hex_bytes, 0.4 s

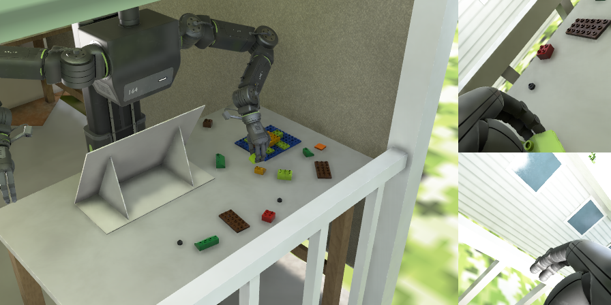R -530 804 1054, 11 94 -32, 32 -34 -88, 69, tips 13 -2 104, 20 80 106, 5 80 105, -8 34 55, -18 33 50. L 87 1008 1525, 0 100 0, -46 0 89, 26, tips 13 -19 104, 19 -57 105, 5 -57 105, -8 -36 48, -18 -35 42. Base. Camera 1077, 0 55 84, 100 0 0

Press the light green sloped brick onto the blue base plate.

8037FA7F88008008002338008008008008008008008008008008008008008008007FC8067FF800800800DD680080080080080080080080080080080080080080080070C8289F4
